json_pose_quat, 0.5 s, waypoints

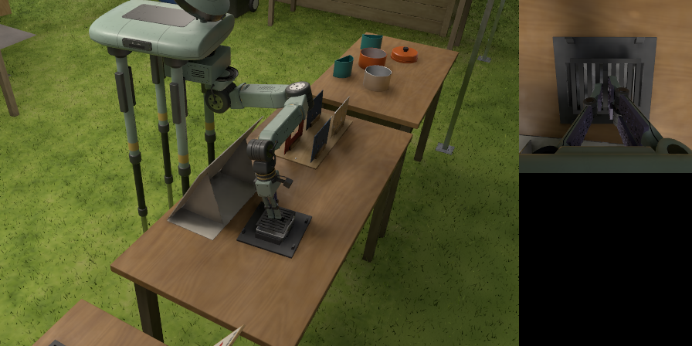R 598 -440 69, 26 -2 -97, -7 -100 0, 8. Base. Camera 913 -1659 1183, -24 76 -60, 95 32 3
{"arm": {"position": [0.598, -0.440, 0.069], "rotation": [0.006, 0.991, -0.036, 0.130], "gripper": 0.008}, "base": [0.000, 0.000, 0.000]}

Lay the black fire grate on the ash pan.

{"arm": {"position": [0.598, -0.439, 0.050], "rotation": [0.003, 0.990, -0.036, 0.133], "gripper": 0.000}}
